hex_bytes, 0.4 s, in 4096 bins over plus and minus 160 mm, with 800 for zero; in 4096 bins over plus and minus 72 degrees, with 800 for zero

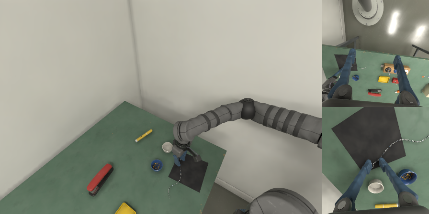R 91 766 392, 0 100 0, -68 0 -73, 24. L 196 558 55, 0 100 0, -57 0 -82, 124. Camera 1635, -1 69 72, 100 1 0

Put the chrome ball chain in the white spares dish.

8017FF81C8027FF800D7F800800800800800800000
